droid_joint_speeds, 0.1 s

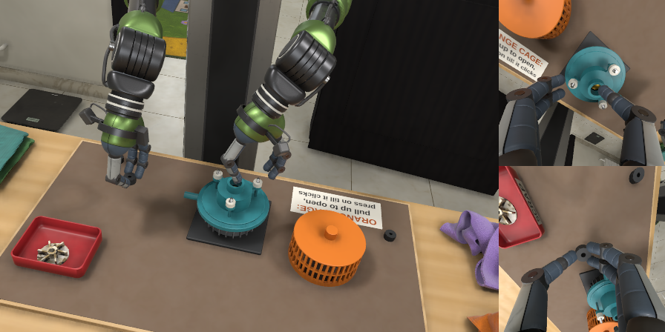R joints -1 -1 85 -18 -56 -147, 479 -236 122, -9 4 -100, -90 43 10, 12, tips 0 -15 145, 12 15 147, -12 14 146. L joints -22 11 76 31 -66 121, 497 -5 153, -2 5 -100, 29 -96 -5, 49, tips 0 34 145, 12 -33 147, -12 -33 146. Torso joints 823. Base. Camera 1149 -153 740, -74 16 -65, 10 99 12

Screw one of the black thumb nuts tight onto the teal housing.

[-0.51, 0.22, 0.06, 0.05, -0.29, 0.06, 1.00, 0.000, 0.000, 0.000, 0.000, 0.000, 0.000, 0.000, 0.000, 0.000, 0.55, -0.11, 0.09, -0.05, -0.06, -0.10, 0.60, 0.000, 0.000, 0.000, 0.000, 0.000, 0.000, 0.000, 0.000, 0.000, 0.000, 0.000, 0.000, 0.00]
